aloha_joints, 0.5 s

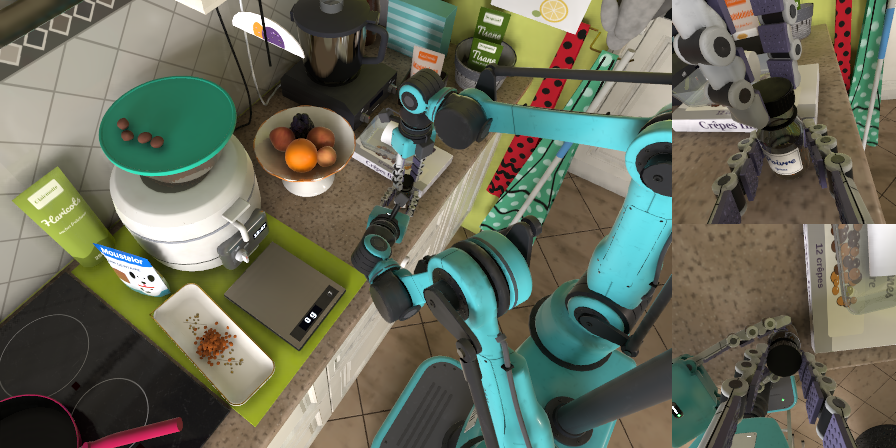R joints 9 12 116 0 90 -167, 495 -253 1005, 0 0 -100, -38 -93 0, 34. L joints -26 40 157 63 54 106, 496 -251 937, 21 -90 -37, -97 -22 0, 40. Torso joints 115. Camera 225 377 1848, 33 -43 -84, -81 -59 -2
[-0.450, 0.692, 2.734, 1.096, 0.950, 1.858, 0.35, 0.156, 0.217, 2.030, -0.003, 1.572, -2.909, 0.30, 0.115]

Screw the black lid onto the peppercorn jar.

[-0.450, 0.691, 2.734, 1.097, 0.950, 1.858, 0.27, 0.155, 0.226, 2.048, -0.003, 1.572, -2.909, 0.21, 0.115]
